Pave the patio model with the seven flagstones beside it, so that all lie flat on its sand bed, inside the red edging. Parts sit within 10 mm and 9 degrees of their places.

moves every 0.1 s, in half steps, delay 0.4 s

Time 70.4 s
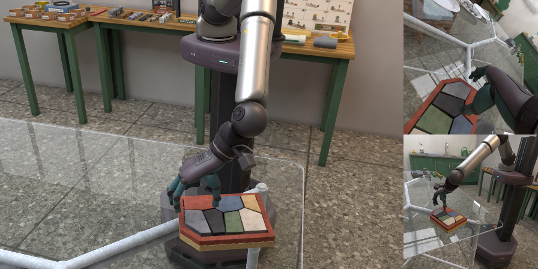C530 R503644414500600500401500485072t515503625i524590625m506590625r490540562l478540557e539537488

R539438612500478500500
R533446595500480500500
R524460568
R513474544502492499500
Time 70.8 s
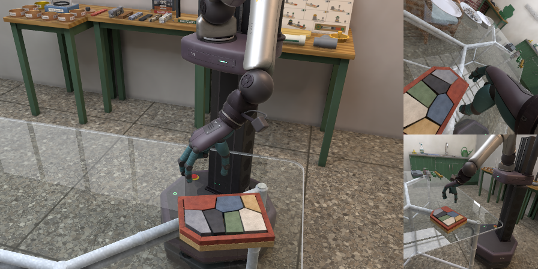C530 R509633430500600499404500473072t515503625i524590625m506590625r490540565l479539559e546520499

R506486524
hold
R502496505
hold
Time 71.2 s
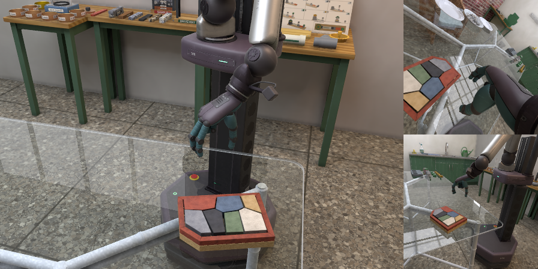C530 R514625444500600499407500464072t515503625i524590625m506590625r490540566l479539560e550507513

hold
hold
R499498503
hold
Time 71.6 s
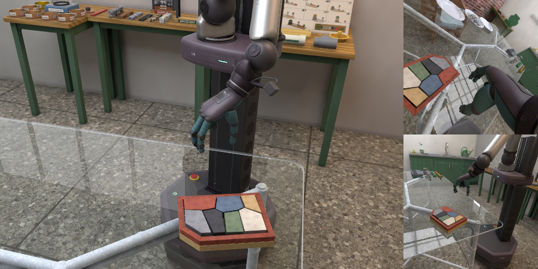C530 R515624446500600500407500463072t515503625i524590625m506590625r490540566l479539560e550505515

hold
hold
hold
hold
